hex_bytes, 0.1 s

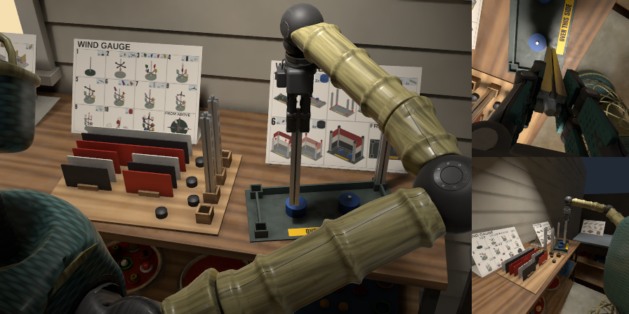R 115 717 1070, 0 100 0, -7 0 -100, 23. Base. Camera 1040, -2 61 80, 100 3 0

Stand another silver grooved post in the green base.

91E80981781380B7D9FFF800800800
